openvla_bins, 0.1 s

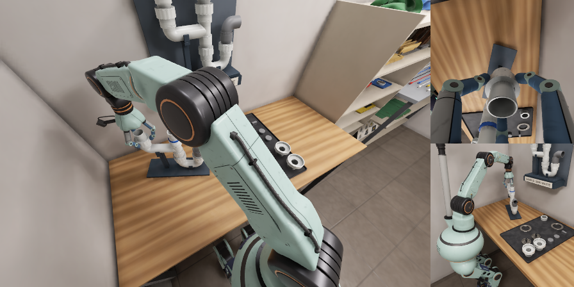R -301 -18 617, 0 63 77, 21 -76 62, 51, tips 0 -32 146, 29 17 146, -30 17 146. Base. Camera 708, 0 -63 -78

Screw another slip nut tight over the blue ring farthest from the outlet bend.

128 128 129 128 157 163 65 128 128 128 128 128 128 128 128 128 128 128 128
